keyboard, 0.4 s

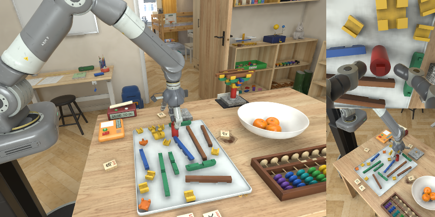R 22 463 776, -1 100 4, -23 -4 97, 42, tips 0 -34 176, 30 122 160, 0 31 178, -30 124 158. Base. Camera 552, -3 45 89, 100 7 0

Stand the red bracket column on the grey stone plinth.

> a1 f17
